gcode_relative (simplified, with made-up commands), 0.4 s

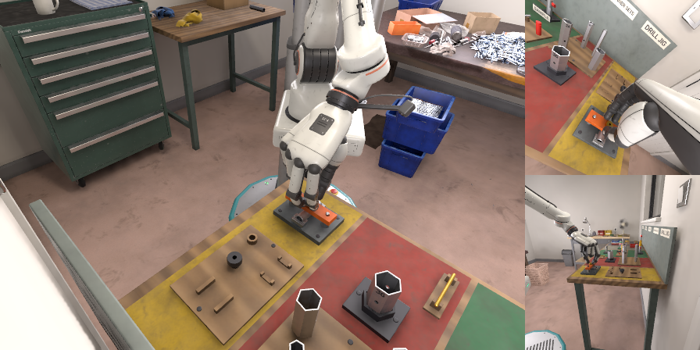R 570 31 68, 2 -1 -100, 83 -55 2, 15, tips 21 46 177, 34 80 177, 9 86 178, -14 61 80, -31 59 72. Base. Camera 1096 -1 556, -76 -12 -64, -17 99 2

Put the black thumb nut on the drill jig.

G91 G1 X-0.9 Y0.1 Z1.1 A0.0 B0.0 C0.0 S21.4
M100 (thumb) -0.3 -0.5 -0.1
M100 (index) 0.0 5.6 1.0
M100 (ring) 0.6 -3.1 9.2
M100 (little) 0.3 -2.8 6.7
